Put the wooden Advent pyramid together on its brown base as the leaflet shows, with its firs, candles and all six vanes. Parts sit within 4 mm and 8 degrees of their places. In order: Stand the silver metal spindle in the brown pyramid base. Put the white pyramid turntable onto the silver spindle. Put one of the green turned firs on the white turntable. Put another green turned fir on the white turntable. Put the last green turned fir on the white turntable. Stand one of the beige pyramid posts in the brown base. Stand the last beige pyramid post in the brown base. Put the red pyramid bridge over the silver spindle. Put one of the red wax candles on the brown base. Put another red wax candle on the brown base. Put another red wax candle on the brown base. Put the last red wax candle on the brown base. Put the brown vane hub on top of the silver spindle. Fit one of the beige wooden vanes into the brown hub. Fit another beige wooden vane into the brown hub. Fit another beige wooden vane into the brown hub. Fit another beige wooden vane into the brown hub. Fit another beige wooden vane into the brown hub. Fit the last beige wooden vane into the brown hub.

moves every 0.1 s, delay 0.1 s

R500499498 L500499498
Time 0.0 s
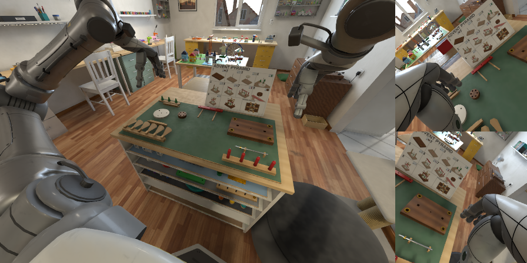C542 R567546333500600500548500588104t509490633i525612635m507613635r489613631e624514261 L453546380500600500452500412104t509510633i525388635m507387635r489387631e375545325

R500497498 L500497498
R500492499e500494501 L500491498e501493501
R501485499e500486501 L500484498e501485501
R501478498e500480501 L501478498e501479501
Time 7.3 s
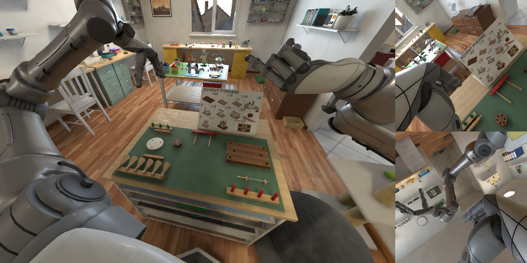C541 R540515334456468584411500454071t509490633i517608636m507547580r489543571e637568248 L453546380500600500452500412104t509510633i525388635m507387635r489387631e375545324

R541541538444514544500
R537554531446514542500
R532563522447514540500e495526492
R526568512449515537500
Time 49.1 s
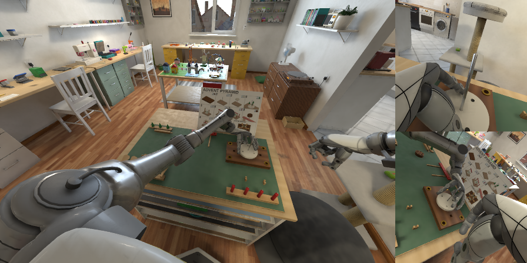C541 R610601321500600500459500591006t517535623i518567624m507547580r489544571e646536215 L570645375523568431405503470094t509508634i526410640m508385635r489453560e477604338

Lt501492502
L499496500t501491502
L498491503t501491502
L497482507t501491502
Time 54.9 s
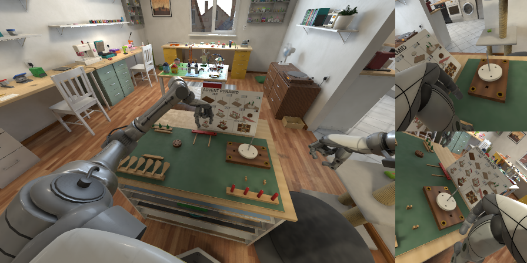C541 R610601321500600501459500591006t517535623i518567624m507547580r489544571e646536215 L505606388512596473413498452031t513483634i516419636m506453580r489457571e416598341

L458513531505492504500t501493500i500505500
L459514531505492504500t499500500i500506499
L458515531505492504500t500487497i502519495m500500497r500500498e488501493
Re499497504 L459516530505492503500t500499500i500501500m500499500r500500501
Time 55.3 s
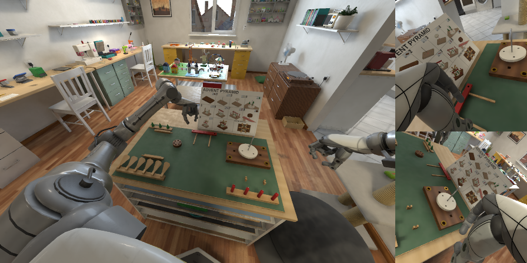C541 R610601321500600500459500591006t517535623i518567624m507547580r489544571e646536215 L487613402510598481419497441019t514475634i517427636m506453580r489457571e407596338

L459517530505492504500t500499500i499497501m500500501r500500501
L459517530506492504500t500502501i499490502
L460518529506492504500
L460520529505492504500
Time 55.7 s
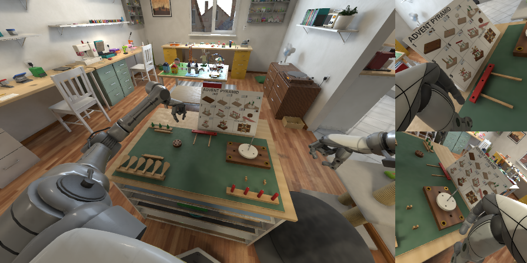C541 R610600321500600500459500591006t517535623i518567624m507547580r489544571e646535215 L469620416507599489426497432015t515472634i517430635m507453581r489457571e403596335

L461521529505492504500
L462523529505492503500
L464525527505494503500
L469526523504496502500
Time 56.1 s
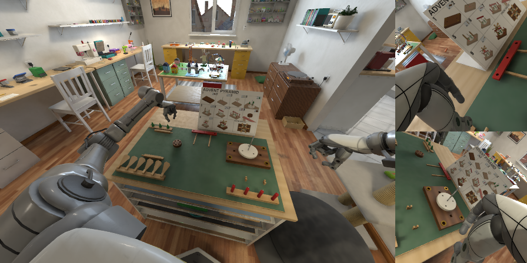C541 R610600321500600500459500591006t517535623i518567624m507547580r489544571e646535215 L452629430503600495435499424015t515471634i517427635m507453581r489457571e401596334

L481523514
L493518505502499501500
L500509500501499501500
hold
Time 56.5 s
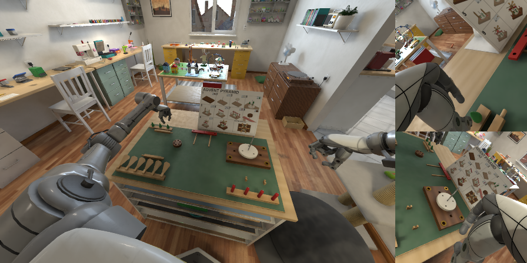C542 R610600321500600500459500591006t517535623i518567624m507547580r489544571e647535215 L443640437502600499438500422015t515471634i517427635m507453581r489457571e403597335

hold
hold
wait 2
L501499499
L502499498
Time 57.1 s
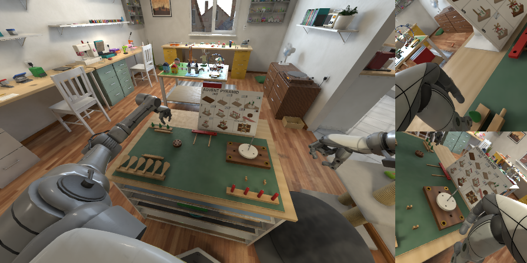C542 R610600321500600500459500591006t517535623i518567624m507547580r489544571e646535215 L443640437501600499438500421015t515471634i517427635m507453581r489457571e403598335

L502498498
hold
hold
L500504499501500500500
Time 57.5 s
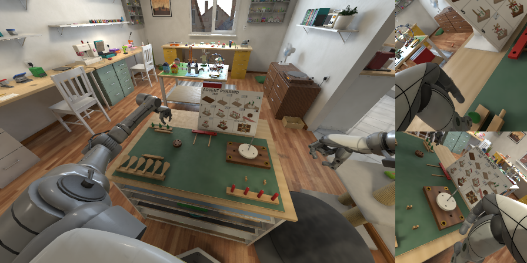C542 R610600321500600500459500591006t517535623i518567624m507547580r489544571e646535215 L444640437501600499438500421015t515471634i517427635m507453581r489457571e403598335

L500510499502500501500
L500516498503501501500
L499519498
L499519498
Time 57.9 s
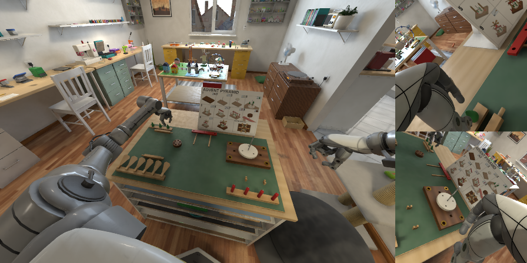C542 R610600321500600500459500591006t517535623i518567624m507547580r489544571e646535215 L444644437500600501438501422015t515471634i517427635m507453581r489457571e404600334

L500513499501500500500
L501506499
hold
hold
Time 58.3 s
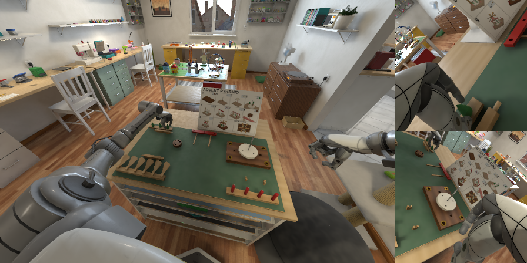C542 R610600321500600500459500591006t517535623i518567624m507547580r489544571e646535215 L443651437500600502438502422015t515471634i517427635m507453581r489457571e405602332

Lt500499500i499500500
Lt501496500i500504500
hold
Li500504500
Lt500497500i500504500
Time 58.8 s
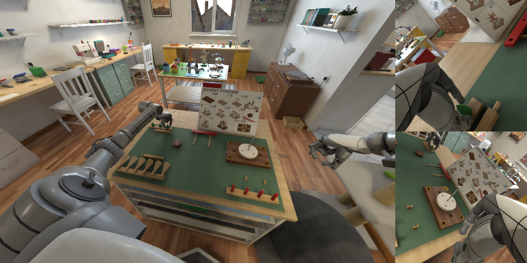C542 R610600321500600500459500591006t517535623i518567624m507547580r489544571e646535215 L443651437500600503438502422010t516468634i517430635m507453581r489457571e405602332

Li500504500
Lt500498500i500504500
Lt500497500i500505500
Lt500499500i500502500
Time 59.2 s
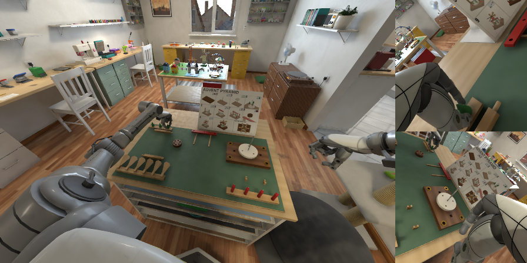C541 R610600321500600500459500591006t517535623i518567624m507547580r489544571e646535215 L443651437500600503438502422006t516466634i517434636m507453581r489457571e405602332

Lt500495499i501506498m500500498r500500499
Lt501490497i502510496m500500496r500500497
Lt501488496i502511496
L500498499t501486496i502511496m500500497r500500497
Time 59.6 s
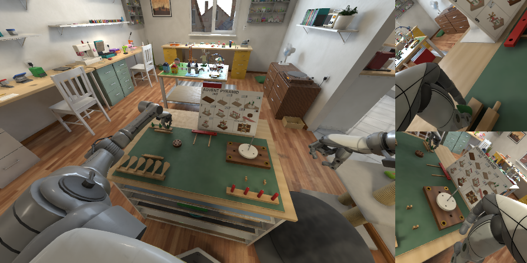C542 R610600321500600500459500591006t517535623i518567624m507547580r489544571e646535215 L443651437500600503438502422005t516465634i517436635m507453579r489457570e405602332

L500493498t501487496m500500497r500500497
L500487498t501488497m500500497r500500497
L499484499t501488496m500500497r500500497
L500484499t501488496m500500497r500499497
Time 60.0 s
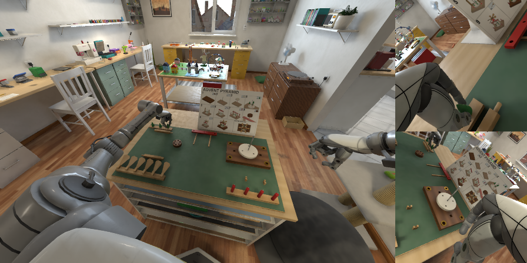C542 R610600321500600500459500591006t517535623i518567624m507547580r489544571e646535215 L443648437500600503438502422004t516464634i518436635m507453575r489457566e404602332

Lt501488496m500500497r500499497
L500496499t501488497m500500497r500499497
L500498499
Lt501488497m500500497r500499498
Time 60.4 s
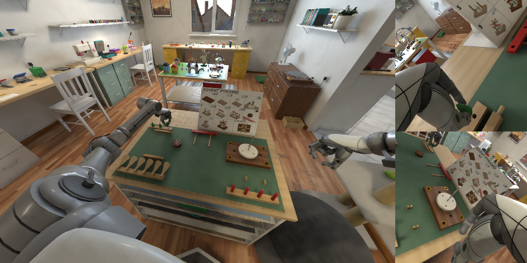C541 R610600321500600500459500591006t517535623i518567624m507547580r489544571e646535215 L443645437500600503438502422004t516464634i518436635m507453571r489455562e403600333

L501498498
L504493497
L511488495t501488496m500499499r500499499
L524483489500502500500
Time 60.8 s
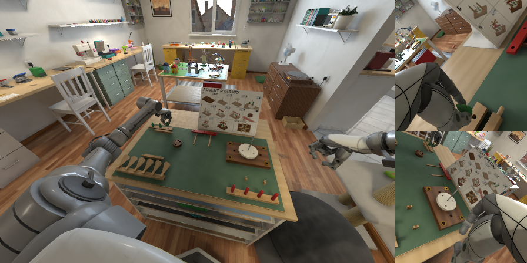C542 R610600321500600500459500591006t517535623i518567624m507547580r489544571e646535215 L444644437500600503438502422004t516464634i518436635m507453568r489455561e403600333

L538481483500503500500
L546482481500505500500
L549485480500506500500
L551486479499507500500
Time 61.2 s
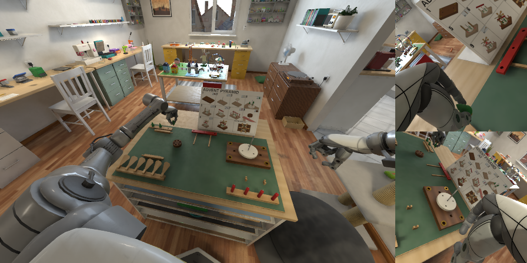C541 R610600321500600500459500591006t517535623i518567624m507547580r489544571e646535215 L458637431500600503434502425004t516464634i518436635m507452568r489454560e405601333

L551488478499507500500
L552489478500507500500
L551491479500507500500
L551492479499507499500
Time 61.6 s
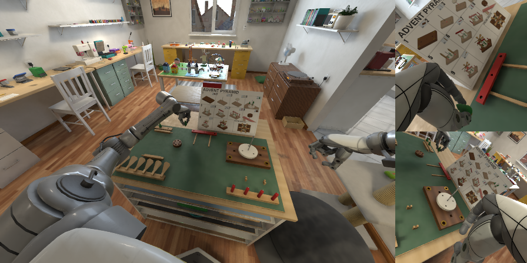C542 R610600321500600500459500591006t517535623i518567624m507547580r489544571e646535215 L480632422500600503427502431004t516464634i518436635m507452568r489454560e411603335

L551493479499507499500
L551493479500507499500
L551494478500507500500
L551494478500507500500
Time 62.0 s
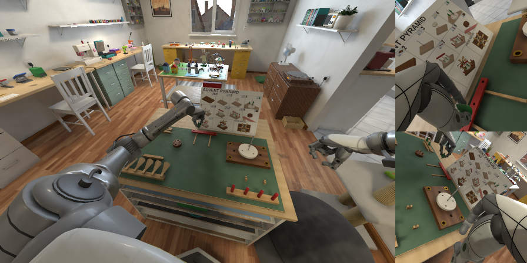C541 R610600321500600500459500591006t517535623i518567624m507547580r489544571e646535215 L502629413501600502421502439004t516464634i518436635m507452568r489454560e422605338

L551495479500507499500
L551497479500507499500
L551498479500507500500
L551498478500507500500
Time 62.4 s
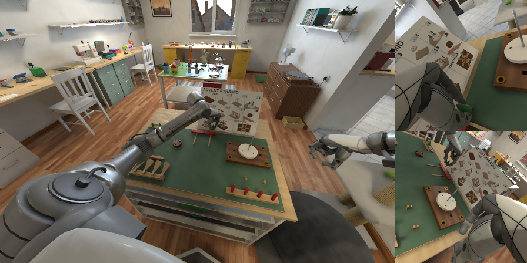C541 R610600321500600500459500591006t517535623i518567624m507547580r489544571e646535215 L524628404501600502415502448004t516464634i518436635m507452568r489454560e435606341

L551499478500506499500
L551500479500506499500
L550502479500507499500
L550504479500507499500
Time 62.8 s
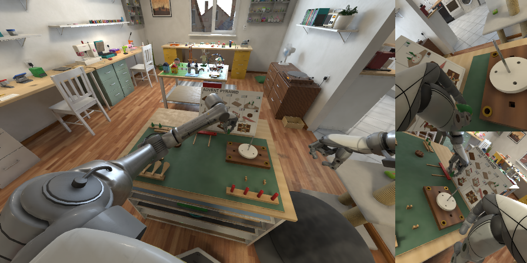C541 R610600321500600500459500591006t517535623i518567624m507547580r489544571e646535215 L546628395501600501410501456004t516464634i518436635m507452568r489454560e451606342

L549506479500506500500
L547510480500505500500
L542515482501504499500
L525516488
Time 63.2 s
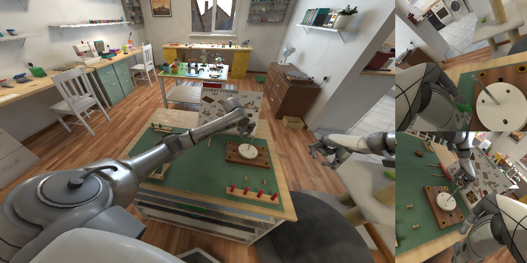C541 R610600321500600500459500591006t517535623i518567624m507547580r489544571e646535215 L568631386501600501406501465004t516464634i518436635m507452568r489454560e468604341

L509513495
L500508499500500499500
L498504500
hold
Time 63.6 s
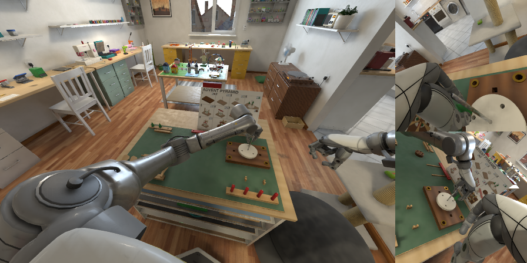C541 R610600321500600500459500591006t517535623i518567624m507547580r489544571e646535215 L575637383501600501406502467004t516464634i518436635m507452568r489454560e473606338

L499500499
hold
hold
hold
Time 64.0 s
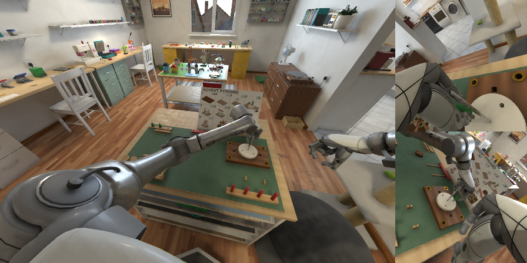C541 R610601321500600501459500591006t517535623i518567624m507547580r489544571e646535215 L575637383501600501406502467004t516464634i518436635m507452568r489454560e473606338

hold
L497499500
L496499500
L497499500
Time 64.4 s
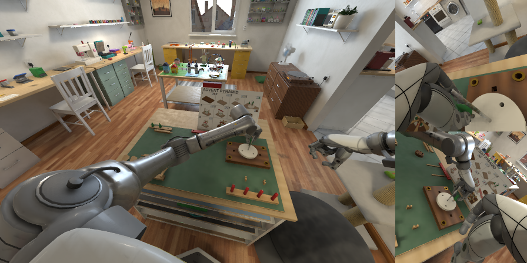C541 R610601321500600500459500591006t517535623i518567624m507547580r489544571e646535215 L574637383501600501406502466004t516464634i518436635m507452568r489454560e473606338

hold
hold
L499502499501500501500
L499504498501500502500
L499503498
